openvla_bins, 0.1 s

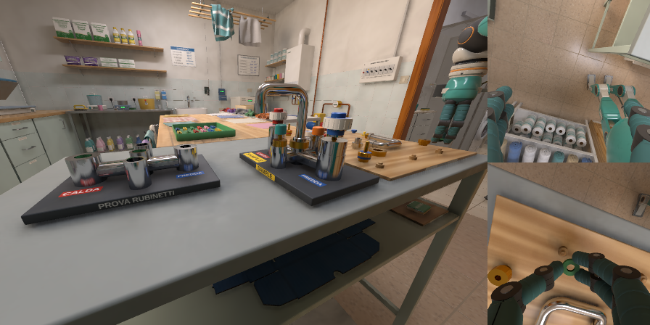R 541 -70 469, -2 94 33, -67 23 -70, 10, tips 0 -14 145, 12 12 147, -12 14 147. L -421 -43 -198, 0 94 34, 79 -21 58, 126, tips 0 75 145, 12 -74 147, -12 -74 147. Base. Head -38 20. Camera 1008, 0 -94 -34

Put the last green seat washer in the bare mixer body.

109 121 122 128 128 128 0 128 128 128 128 128 128 128 128 128 128 128 128 128 128 128 255 128 128 128 128 128 128 128 128 128 128 128 128 128 128
